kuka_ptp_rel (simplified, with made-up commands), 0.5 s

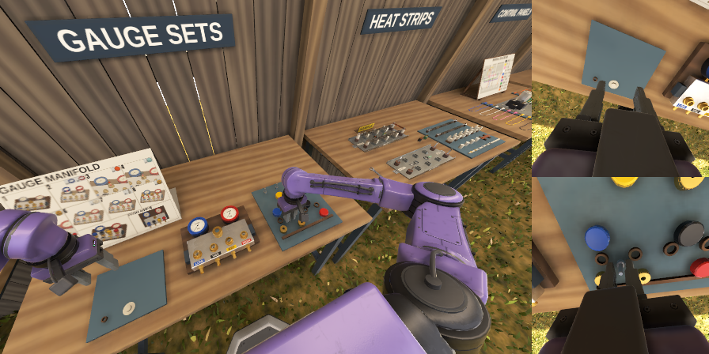R joints 64 68 101 118 -74 -100 78, 430 -266 32, 0 0 -100, 6 -100 0, 19. L joints 128 72 50 121 68 98 -155, 427 305 143, 0 0 -100, 19 -98 0, 50. Torso joints 785. Base. Camera 124 -32 644, 64 -28 -72, -40 -92 0

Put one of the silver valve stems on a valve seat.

R: PTP_REL {A1 3.43, A2 0.51, A3 0.36, A4 1.71, A5 4.51, A6 -3.71, A7 2.57}
R: GRIP(0.0)
L: PTP_REL {A1 0.04, A2 0.10, A3 -0.02, A4 0.06, A5 -0.05, A6 0.03, A7 -0.03}
